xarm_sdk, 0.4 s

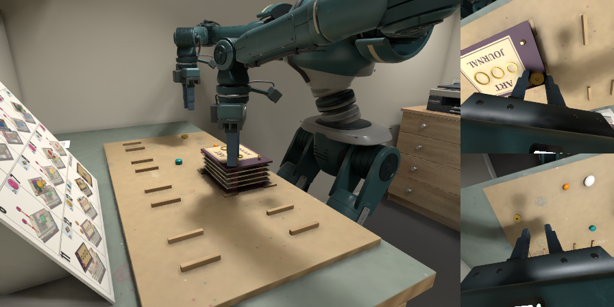R 367 -258 943, 1 0 -100, 0 100 0, 30. L 402 135 891, 0 0 -100, 55 83 0, 33. Base. Camera 664 649 1097, -42 -85 -32, -90 45 -1
right.set_servo_cartesian([366.6, -257.9, 943.2, -179.7, 0.3, 180.0])
right.set_gripper_position(234)
left.set_servo_cartesian([401.6, 134.8, 891.2, 179.8, 0.0, 146.3])
left.set_gripper_position(258)
base.move(0.0, 0.0, 0.0)

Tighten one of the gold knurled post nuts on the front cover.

right.set_servo_cartesian([366.6, -257.9, 943.1, -179.7, 0.3, 180.0])
left.set_servo_cartesian([401.6, 134.7, 891.3, 179.8, 0.0, 195.1])
base.move(-0.2, -0.1, 0.0)
